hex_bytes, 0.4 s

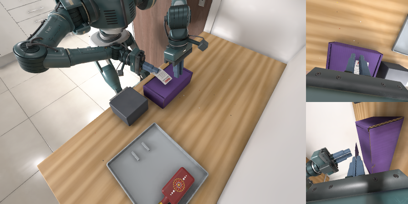R 10 435 463, 88 17 -44, -13 98 12, 0. L 102 410 422, 12 99 -11, -67 0 -74, 13. Base. Camera 545, -1 83 56, 100 1 0

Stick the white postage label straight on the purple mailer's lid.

72783D941801823807FF57F780380B800800800E1C800800800
